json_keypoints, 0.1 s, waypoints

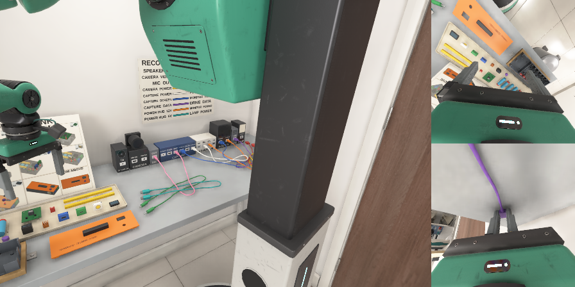R 192 -649 15, -37 -34 -86, 68 -74 0, 15. L 368 342 212, 0 0 -100, -41 91 0, 110. Base. Camera -291 397 548, 64 -66 -39, -70 -71 5
{"right": {"points": [236.8, -608.0, 119.0, 180.3, -636.0, 15.4, 203.9, -661.7, 15.4]}, "left": {"points": [367.6, 341.9, 331.6, 341.3, 401.5, 211.7, 394.2, 282.8, 211.5]}, "base": [0.0, 0.0, 0.000]}

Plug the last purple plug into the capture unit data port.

{"right": {"points": [236.4, -608.4, 117.1, 185.1, -640.9, 13.1, 198.9, -656.0, 13.0]}, "left": {"points": [367.9, 342.1, 331.4, 342.2, 401.5, 211.2, 393.9, 282.2, 211.6]}, "base": [0.6, 0.3, 0.000]}
